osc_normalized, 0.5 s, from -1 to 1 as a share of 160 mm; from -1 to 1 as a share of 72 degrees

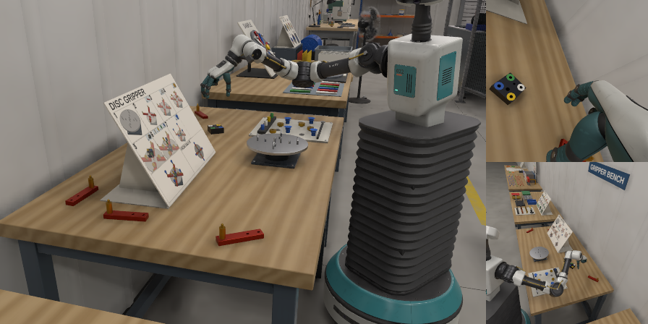R 514 -585 947, 1 -16 -99, 99 -14 4, 81, tips 15 -2 125, 23 92 126, 6 96 125, -10 40 66, -22 39 59. Base. Camera 1426 896 1327, -54 -76 -36, -82 57 1

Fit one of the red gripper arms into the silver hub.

[-0.037, -0.695, -0.023, -0.003, -0.008, 0.000, 0.15, 0.001, 0.121, 0.003, 0.004, -0.115, 0.002, 0.000, -0.128, 0.000, 0.000, 0.000, 0.000, 0.000, 0.000, 0.000, 0.000, 0.000, 0.000]
